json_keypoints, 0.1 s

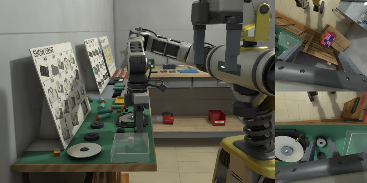R 371 -114 1030, 0 0 -100, 6 100 0, 34. L 310 240 1284, 0 0 -100, 0 100 0, 110. Base. Camera 608 734 1348, -26 -94 -22, -96 27 -2
{"right": {"points": [371.6, -113.6, 1150.2, 369.7, -141.1, 1030.3, 373.0, -86.9, 1030.1]}, "left": {"points": [309.7, 239.7, 1404.2, 309.8, 304.7, 1284.2, 309.9, 174.7, 1284.2]}, "base": [0.0, 0.0, 0.000]}

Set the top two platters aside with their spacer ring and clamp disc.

{"right": {"points": [371.7, -113.5, 1157.2, 369.8, -141.1, 1037.3, 373.0, -86.9, 1037.1]}, "left": {"points": [309.9, 239.8, 1404.2, 309.9, 304.8, 1284.2, 310.1, 174.8, 1284.2]}, "base": [0.0, 0.1, 0.000]}
